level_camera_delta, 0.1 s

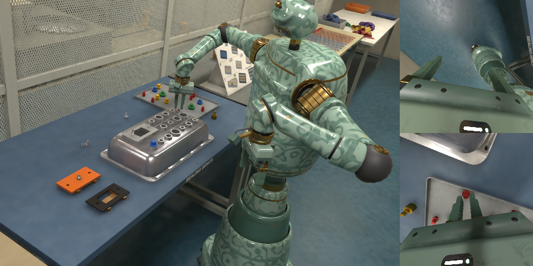R 18 793 1670, 1 100 0, -100 1 -1, 16. L 240 628 928, 0 100 0, -22 0 98, 110. Base. Camera 839, 7 48 87, 99 -15 0

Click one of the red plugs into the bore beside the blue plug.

R500509500500500500500 L500500500 B500500500
